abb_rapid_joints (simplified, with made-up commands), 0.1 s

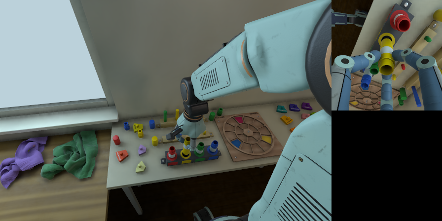R joints 10 -4 134 3 41 7, 289 -52 136, -1 0 -100, 94 -33 -1, 21, tips 0 -19 146, 17 8 147, -16 9 146. Torso joints 234. Base. Camera 45 173 661, 59 -32 -74, -47 -88 0
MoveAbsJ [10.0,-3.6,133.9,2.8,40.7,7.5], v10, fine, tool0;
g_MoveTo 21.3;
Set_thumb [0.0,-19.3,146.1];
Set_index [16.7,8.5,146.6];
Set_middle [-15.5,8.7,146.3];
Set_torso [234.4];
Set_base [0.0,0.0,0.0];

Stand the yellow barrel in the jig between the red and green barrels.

MoveAbsJ [9.8,-2.8,134.4,2.7,39.4,7.7], v80, fine, tool0;
g_MoveTo 6.2;
Set_thumb [0.0,-10.9,142.3];
Set_index [5.7,1.7,140.8];
Set_middle [-4.9,3.3,141.3];
Set_base [-0.1,0.1,0.0];
